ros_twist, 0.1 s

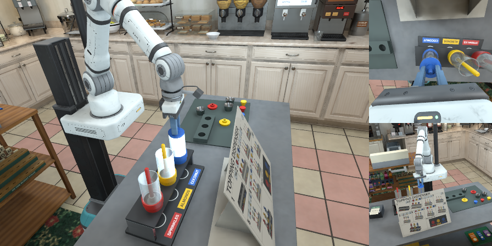R 521 -199 234, 0 0 -100, 12 -99 0, 25. Base. Camera 799 -819 690, -31 78 -54, 94 33 -6

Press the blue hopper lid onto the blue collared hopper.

twist: {linear: {x: -0.001, y: -0.001, z: 0.069}, angular: {x: 0.07, y: -0.18, z: 0.00}}
gripper: {position: 0.011}
cmd_vel: {linear: {x: 0.000, y: 0.000}, angular: {z: 0.00}}
